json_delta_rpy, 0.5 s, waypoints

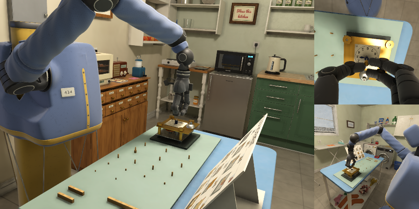R 617 203 126, 0 -1 -100, -18 98 -1, 3, tips 0 -15 159, 15 13 160, -15 9 159. Base. Camera 1141 -782 472, -53 81 -26, 82 57 8

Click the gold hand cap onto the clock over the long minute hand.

{"arm": {"position": {"x": 0.8, "y": 0.9, "z": -1.0}, "rotation": {"roll": 0.2, "pitch": 0.0, "yaw": 0.0}, "grip": 0.00, "thumb": {"thumb_x": 0.0, "thumb_y": 2.8, "thumb_z": -1.6}, "index": {"index_x": 0.0, "index_y": -3.3, "index_z": -1.2}, "middle": {"middle_x": 0.0, "middle_y": 0.5, "middle_z": 0.1}}, "base": {"forward": 0.0, "left": 0.1, "turn_left": 0.0}}
